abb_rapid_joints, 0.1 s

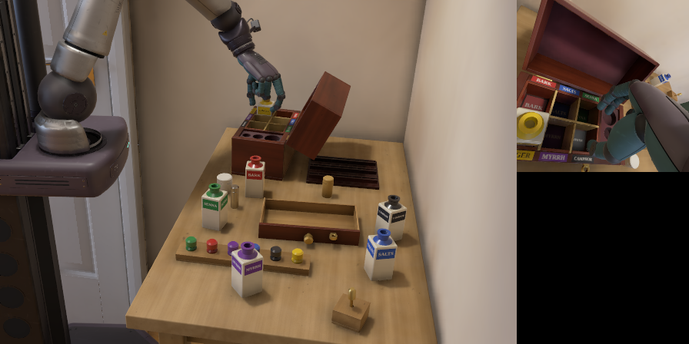R joints -32 26 15 100 -51 58 107, 471 261 162, -2 1 -100, 85 -52 -3, 48, tips 15 15 124, 23 79 125, 6 79 125, -10 40 66, -21 39 60. Torso joints 665. Base. Camera 443 -1122 667, 1 89 -45, 100 0 3
MoveAbsJ [-32.3,25.9,15.3,100.5,-51.1,57.7,106.7], vmax, fine, tool0;
g_MoveTo 48.4;
Set_thumb [14.6,15.4,124.4];
Set_index [23.5,78.5,125.3];
Set_middle [6.3,79.2,125.0];
Set_ring [-9.5,40.1,65.7];
Set_little [-21.4,39.0,59.6];
Set_torso [664.7];
Set_base [0.0,0.0,0.0];

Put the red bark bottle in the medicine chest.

MoveAbsJ [-25.2,20.5,13.5,109.0,-49.2,50.0,101.9], vmax, fine, tool0;
g_MoveTo 48.6;
Set_thumb [14.6,15.3,124.4];
Set_index [23.5,78.6,125.2];
Set_middle [6.3,79.2,124.9];
Set_ring [-9.6,40.1,65.6];
Set_little [-21.2,38.9,59.6];
Set_base [0.1,0.0,0.0];
